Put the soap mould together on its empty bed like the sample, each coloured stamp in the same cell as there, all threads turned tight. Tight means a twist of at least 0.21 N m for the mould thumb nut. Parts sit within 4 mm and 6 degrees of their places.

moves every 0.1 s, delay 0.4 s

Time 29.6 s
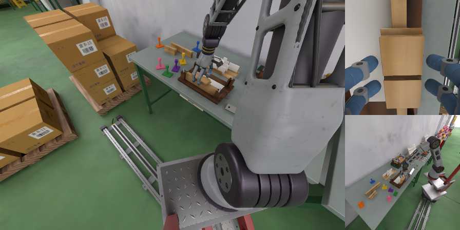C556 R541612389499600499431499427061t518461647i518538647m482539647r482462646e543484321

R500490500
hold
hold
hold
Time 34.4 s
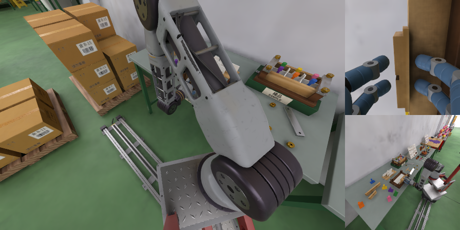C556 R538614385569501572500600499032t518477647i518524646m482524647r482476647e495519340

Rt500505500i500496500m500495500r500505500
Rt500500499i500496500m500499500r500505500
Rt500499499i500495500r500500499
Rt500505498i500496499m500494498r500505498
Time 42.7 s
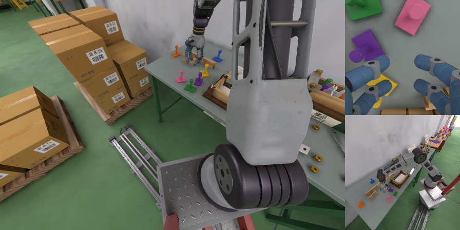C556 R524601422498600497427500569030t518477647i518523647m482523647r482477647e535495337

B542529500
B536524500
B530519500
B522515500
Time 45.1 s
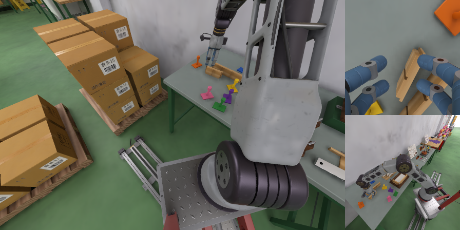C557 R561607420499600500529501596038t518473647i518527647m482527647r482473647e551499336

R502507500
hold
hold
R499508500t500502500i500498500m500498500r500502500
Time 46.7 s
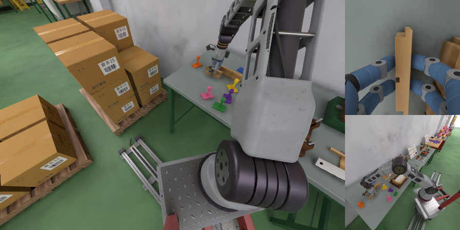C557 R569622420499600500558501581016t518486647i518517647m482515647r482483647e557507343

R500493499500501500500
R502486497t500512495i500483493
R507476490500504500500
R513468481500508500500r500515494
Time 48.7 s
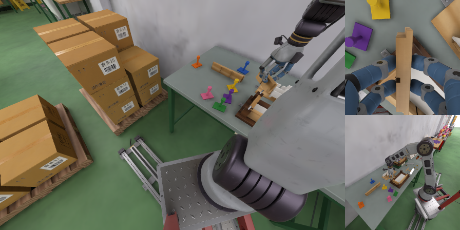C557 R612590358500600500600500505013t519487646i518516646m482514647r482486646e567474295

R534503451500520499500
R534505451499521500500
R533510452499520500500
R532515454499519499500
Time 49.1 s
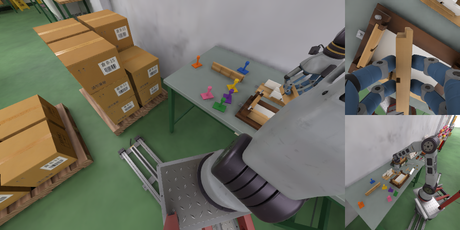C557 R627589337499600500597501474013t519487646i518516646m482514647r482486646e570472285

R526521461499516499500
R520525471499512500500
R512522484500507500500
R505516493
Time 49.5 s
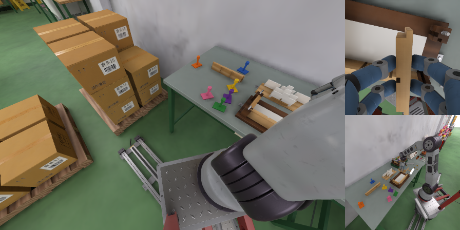C557 R643593313499600501582501443013t519487646i518516646m482514647r482486646e577472277

R501508498
R500503500499500499500
R500500501
hold
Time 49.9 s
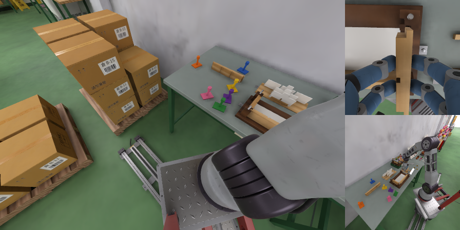C557 R648601305499600501575501433013t519487646i518516646m482514647r482486646e584475277

hold
hold
R500503500
R500505501500500499500
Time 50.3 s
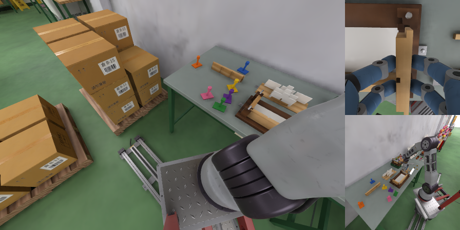C557 R649603305500600500575500433013t519487646i518516646m482514647r482486646e585476277

R500506501
R499505500
R500506500
R500507500
R500514500
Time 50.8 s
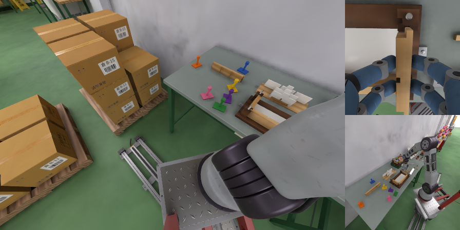C557 R649604305501600500575499433013t519487646i518516646m482514647r482486646e585476277

R500520500
R500521500
R500518500
R500514500
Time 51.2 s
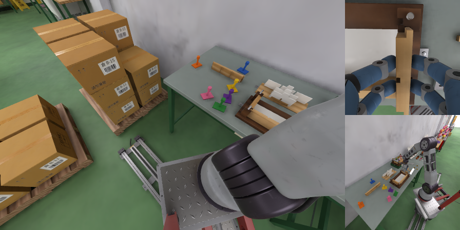C557 R649607305501600500575499433013t519487646i518516646m482514647r482486646e587477278

R500510500
R500505500
hold
hold
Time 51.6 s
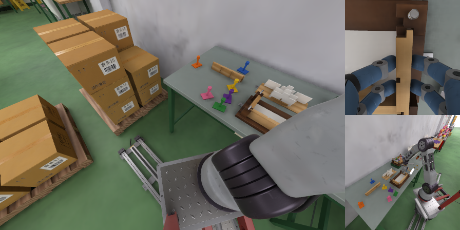C557 R649616305501600500575499433013t519487646i518516646m482514647r482486646e592480280

R500501500t500508497i500486495m500486495r500511496
Rt500503499i500495499m500495499r500504499
Rt500499500i500501500m500501500r500499500
hold
Rt500499500i500501500m500501500r500499500
Ri500501500m500501500
R500500500t500497500i500503500m500503500r500497500
R500497500t500492500i500507500m500507500r500493500
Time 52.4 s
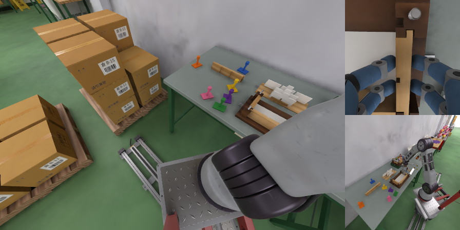C557 R649618305501600500575499433016t519486647i518518647m482516647r482484646e594481281

R500492500t500489500i500509500m500509500r500490500
R500487501t500491500i500508500m500508500
R497481506500498500500i500504500
R493477513500495500500t500498500
R487479527500490500500
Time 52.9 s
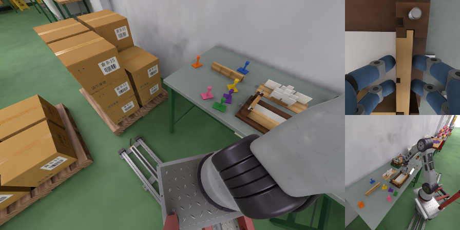C557 R649618305501600500575499433022t519482647i518520647m482519647r482481647e594481281

R481483541500485500500
R477487549500481500500
R475490552500480501500
R474493554500480501500
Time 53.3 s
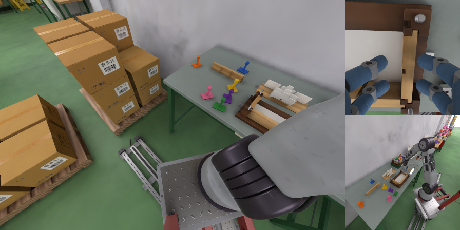C557 R647609309501600500578499437038t519474647i518527647m482527647r482473647e586477281

R474495555500480501500
R473496554501479501500
R473498554501479500500
R474499554501480500500
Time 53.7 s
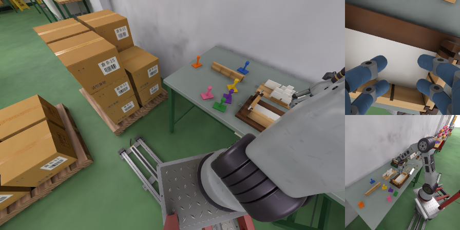C557 R638604327501600499591499458038t519473647i518527647m482527647r482473647e581476287

R474500555500480501500
R474500554500480501500
R474502555501480500500
R474503555501479500500
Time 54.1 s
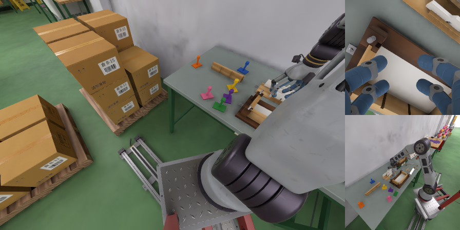C557 R625602354501600500600499492038t519473647i518527647m482527647r482473647e577479300

R474504554500479501500
R474506554500480501500
R474507554501480500500
R474509553501480500500
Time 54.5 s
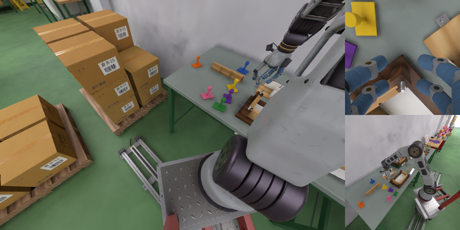C557 R615602375500600500598500519038t519473647i518527647m482527647r482473647e575484310

R475511552500481500500
R478516546500483500500
R482517536501486500500
R489516522501491501500
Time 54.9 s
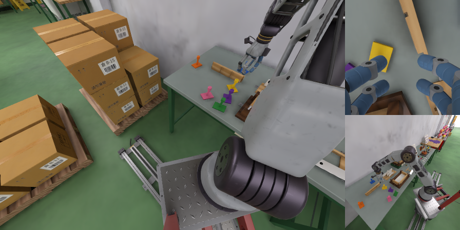C557 R602605402500600499586500552038t519473647i518527647m482527647r482473647e571495328

R495513511
R499507504500499500500
hold
R500500500
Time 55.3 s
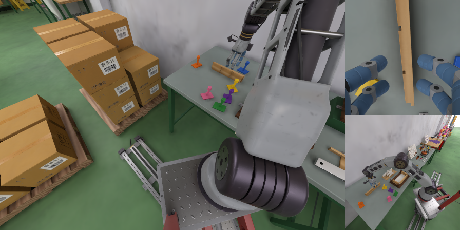C557 R594611418500600499572501569038t519473647i518527647m482527647r482473647e568505338

hold
R500502500t500502500i500498500m500497500r500502500
R500508500t500505500i500494500m500494500r500505500
R500515500t500506500
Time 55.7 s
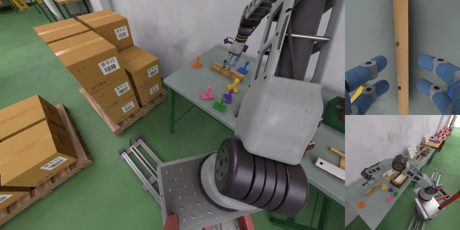C557 R592614421500600499570501572038t519473647i518527647m482527647r482473647e568508341

R500518500t500505500i500494500m500494500r500505500
R501517500t500505500i500494500m500494500r500505500
R500511500t500505500i500494500m500494500r500505500
R500503500t500505500i500494500m500494500r500505500
Rt500505500i500494500m500494500r500505500
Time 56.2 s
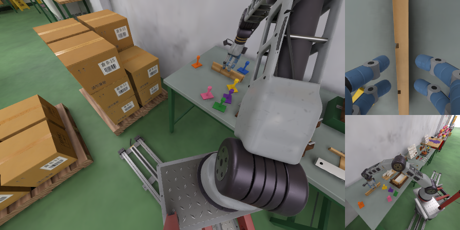C557 R592618421500600499570501572030t519477647i518523647m482522647r482477647e569510342

Rt500505500i500494500m500498500r500505500
R500500500t500500499i500499499m500499499r500505500
Rt500505498i500493497m500492497r500506498
Rt500509496i500486494m500485494r500511495
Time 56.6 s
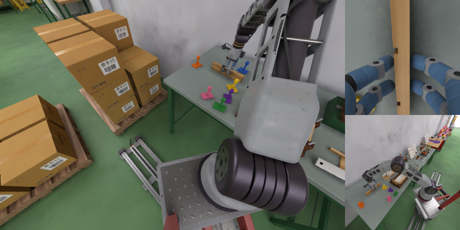C557 R592623421500600499570501572018t519483647i518517647m482516647r482482647e569512344

Rt500513495i500481492m500480491r500516492
R500499500m500481492
R501493499
R502485496
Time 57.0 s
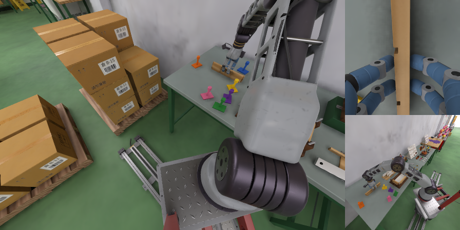C557 R593623421500600499570501572015t519485647i518515647m482515647r482485647e569512343

R506474488
R512465478
R518460467
R521462460
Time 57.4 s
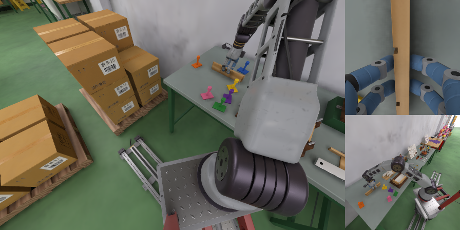C557 R593622421500600499570501572013t519485647i518514647m482514647r482485646e569511343

R524465456
R525468454
R526471452
R526474450
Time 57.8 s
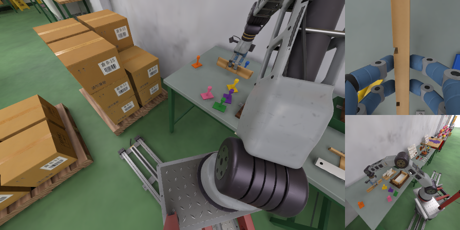C557 R597608412500600499570501572013t519485647i518514647m482514647r482485646e570500334

R527478449
R528480449499500500500
R528484448
R528488447
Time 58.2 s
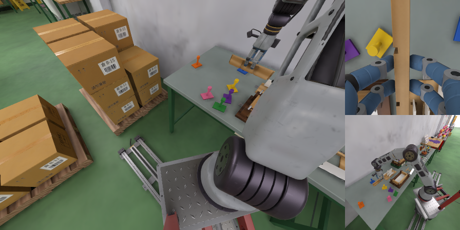C557 R608594392500600500570500572013t519485647i518514647m482514647r482485646e572487317

R529494446
R529501447
R527513449
R524524454
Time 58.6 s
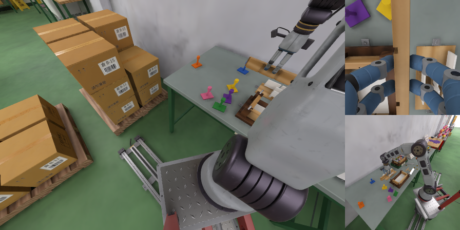C557 R622585367499600499570501572013t519485647i518514647m482514647r482485646e573477298

R518534467
R511538480
R505531490
R502519496
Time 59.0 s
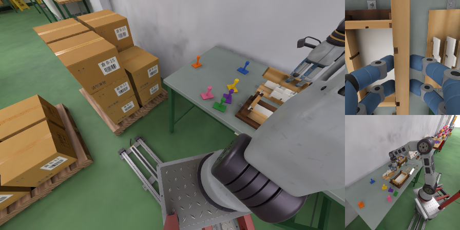C557 R632586347499600500570501572013t519485647i518514647m482514647r482485646e575475290

R500509500
hold
hold
hold
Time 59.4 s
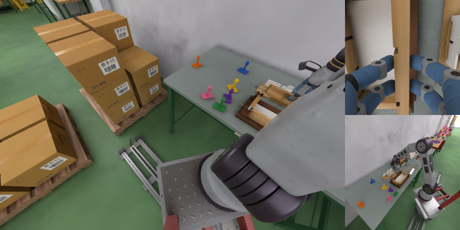C557 R638601336499600499570501572013t519485647i518514647m482514647r482485646e582478290

R501502500
R501505500500499501500
R500505500
R500504501
R500505501
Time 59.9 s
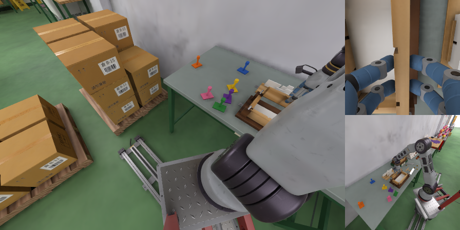C557 R638603336499600499570501572013t519485647i518514647m482514647r482485646e583478291

R500508500
R500514499
R500519500
R500520500
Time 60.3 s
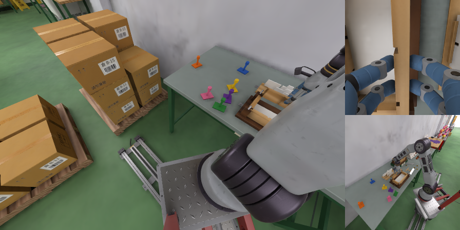C557 R638605336498600499569502572013t519485647i518514647m482514647r482485646e584479292

R500519500
R500514500
R500510500501500500500
R500505500
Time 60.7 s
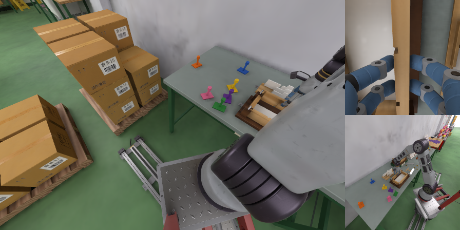C557 R638611336498600499569502572013t519485647i518514647m482514647r482485646e587481294

hold
hold
R500501500t500509496i500487495m500487495r500512495
Rt500503499i500495499m500496499r500504499
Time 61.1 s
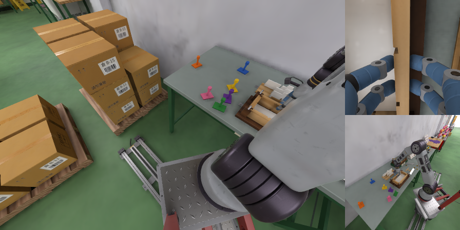C557 R638618336498600500569502572013t519485647i518514647m482514647r482485646e590484297

Rt500499500i500501500m500501500r500499500
hold
Rt500499500i500501500m500501500
Ri500501500m500501500r500499500
R500499500t500497500i500503500m500503500r500497500
R500497500t500493500i500508500m500508500r500493500
R500492500i500507500
R500486500t500496500i500505500m500505500r500496500
R500483500r500499500
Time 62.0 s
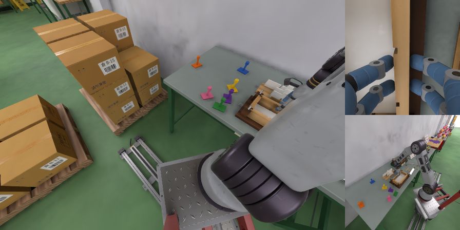C557 R638618336498600500569501572017t519483647i518516647m482516647r482483646e590484297

R500484500
R500490500
hold
hold
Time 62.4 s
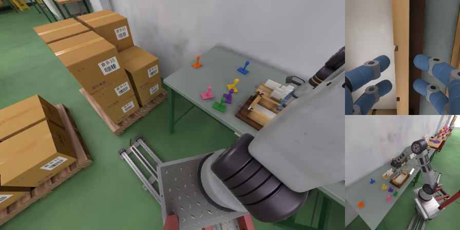C557 R638615336498600500569501572030t519477647i518523647m482523647r482477646e589483296

hold
R503496503t500503499i500497499m500497499r500501500
R509492507t500506499i500494499m500494499r500505500
R519492516499500501500t500505500i500494500m500494500
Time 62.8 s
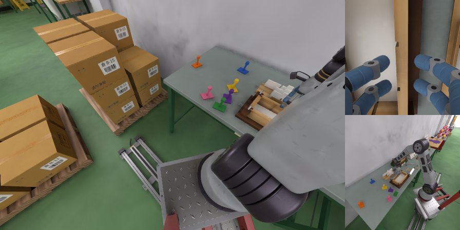C557 R638610336498600500569501572031t519477647i518523647m482523647r482477646e587481294

R530493524498500501500t500504500m500495500r500505500
R539495532498500501500t500504500i500496500m500496500r500505500
R544496536498500501500t500504500i500496500m500496500r500505500
R546500538498500502500t500502500i500496499m500496499r500504499
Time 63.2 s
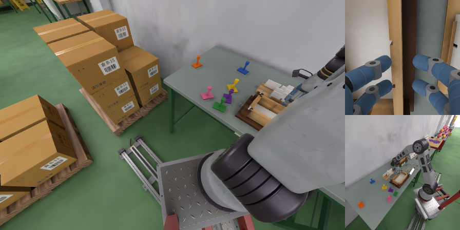C557 R641608339498600500569502572024t519480646i518520646m482520646r482479646e587481294

R545503537t500506498i500490497m500490497r500509497
R541506533499501501500t500501500i500499500m500499500r500501500
R534508528t500504498i500495498m500495498r500505498
R523510519500500500500t500498502i500504502m500505502r500497502
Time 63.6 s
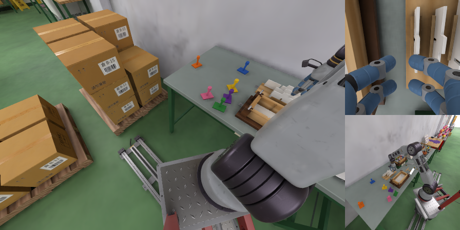C557 R658606353496600496569506572014t519485646i518515647m482515647r482485646e597491303

R513508510t500498501i500503501
R506505504500500499500
hold
hold
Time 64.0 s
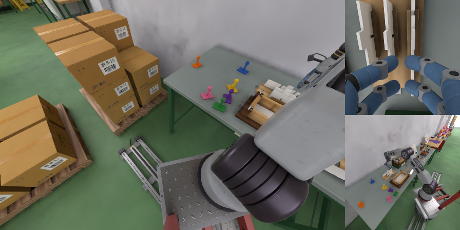C557 R675610367493600494569509571006t519488645i518510645m482510645r482489645e611512314

hold
hold
R500508500
R500516500
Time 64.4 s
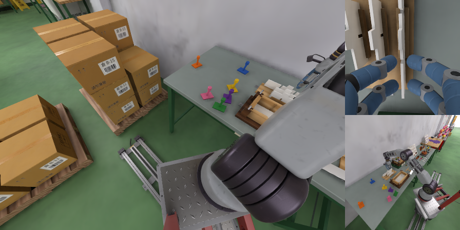C557 R677611368494600494569508571012t519486647i518514646m482514647r482487647e612514315

R500521500
R500518500
R500512500
hold
hold
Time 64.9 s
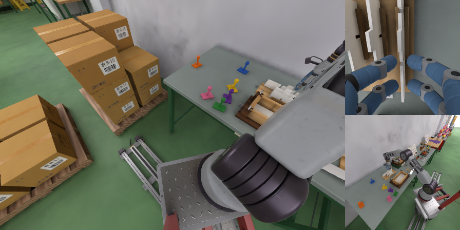C557 R677615368494600494569508571012t519486647i518514646m482514647r482487647e613515316

hold
Rt500503500i500497500m500496500r500504500
R501501500t500505500i500495500m500495500r500505500
Rt500505500m500494500r500505500
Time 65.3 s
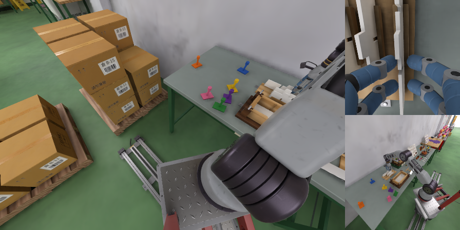C557 R677620368494600494569508571012t519486647i518514646m482514647r482487647e614517317

Rt500505500i500495500m500494500r500506500
Rt500505500i500495500m500494500r500506500
Rt500502499i500496499m500495498r500504498
R500499500t500506496i500490495m500489494r500510494
R500494500t500510494i500484491m500483490r500516491
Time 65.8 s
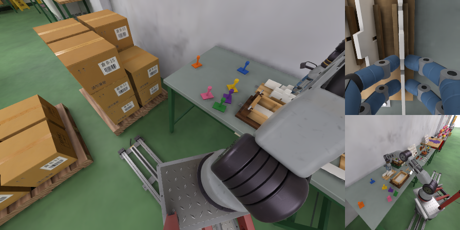C557 R677620368494600494569508571003t519491647i518510647m482510647r482491647e614517317

R500485500t500511494r500517491
R497471496m500484492
R491461489i500486493m500485493
R481459477501500499500
